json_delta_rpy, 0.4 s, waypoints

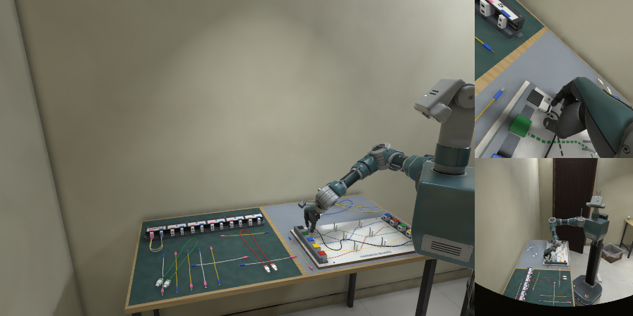R 510 -240 36, -1 0 -100, 73 -68 -1, 14, tips 16 27 124, 15 68 125, 6 43 73, -10 41 63, -21 40 56. Base. Camera 92 928 745, 55 -78 -29, -82 -57 -2

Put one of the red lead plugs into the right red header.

{"arm": {"position": {"x": -0.3, "y": 4.5, "z": 33.5}, "rotation": {"roll": 0.1, "pitch": 0.0, "yaw": 3.5}, "thumb": {"thumb_x": 0.2, "thumb_y": -0.4, "thumb_z": 0.2}, "index": {"index_x": -0.1, "index_y": -1.3, "index_z": 1.0}, "middle": {"middle_x": 0.0, "middle_y": 0.6, "middle_z": 1.3}, "ring": {"ring_x": 0.0, "ring_y": 0.0, "ring_z": 3.0}, "little": {"little_x": 0.0, "little_y": 0.1, "little_z": 1.7}}, "base": {"forward": -0.2, "left": -0.3, "turn_left": -0.2}}
